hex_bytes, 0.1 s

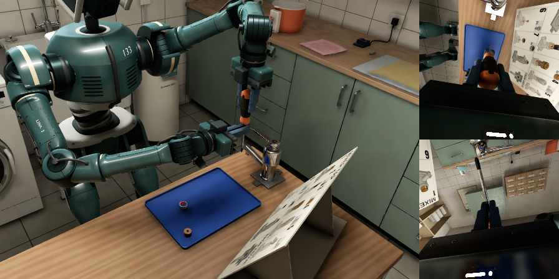R 124 565 867, 79 6 60, -61 0 80, 5. L 124 487 868, -1 100 -2, 61 -1 -79, 32. Base. Camera 821, 3 57 82, 100 -5 0

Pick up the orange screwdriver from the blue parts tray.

800800800800800800976800800800800800800BF9800800800
